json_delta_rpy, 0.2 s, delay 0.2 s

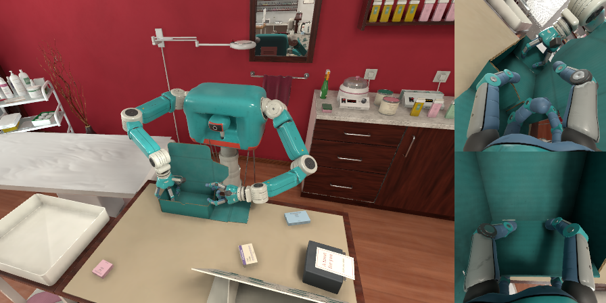R 503 -123 43, -2 1 -100, 77 -63 -2, 58, tips 0 -37 123, 40 0 124, 0 34 123, -34 0 123. L 481 86 86, 11 -97 -21, 3 -20 98, 24, tips 0 54 123, 30 0 121, 0 17 79, -36 0 123. Base. Camera 1163 422 817, -78 -29 -56, -32 95 -4

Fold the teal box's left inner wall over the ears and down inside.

{"right": {"position": {"x": 0.2, "y": -0.7, "z": 0.0}, "grip": 0.42, "middle": {"middle_x": 0.0, "middle_y": -3.0, "middle_z": 0.0}, "ring": {"ring_x": 4.6, "ring_y": 0.0, "ring_z": 0.0}}}
